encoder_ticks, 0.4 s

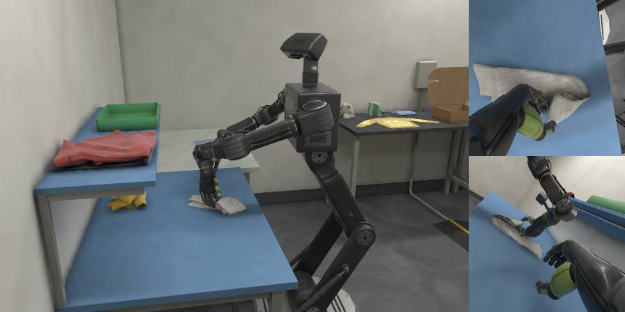R joints 23 61 -46 102 124 -33 -77, 433 -180 891, 21 44 -87, 36 80 49, 42, tips 15 18 125, 21 75 125, 4 76 125, -13 76 122, -28 78 110. L joints 72 3 -101 66 76 -103 -4, 411 94 867, -30 88 -38, -12 36 93, 25, tips 15 -27 124, 21 -67 125, 4 -67 125, -13 -67 122, -27 -69 110. Torso joints 476. Base. Camera 446 1651 1574, -6 -95 -31, -100 7 -1
2306,2742,1525,3205,3462,1668,1175,42,15,18,125,21,75,125,4,76,125,-13,76,122,-28,78,110,2868,2078,897,2798,2908,878,1998,25,15,-27,124,21,-67,125,4,-67,125,-13,-67,122,-27,-69,110,476,0,0,2048

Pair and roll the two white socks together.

2305,2743,1525,3207,3462,1669,1176,42,15,18,125,21,75,125,4,75,125,-13,76,122,-28,78,110,2904,2126,916,2811,2926,932,1963,29,15,-24,124,21,-69,125,4,-70,125,-13,-70,122,-27,-72,110,476,0,0,2048
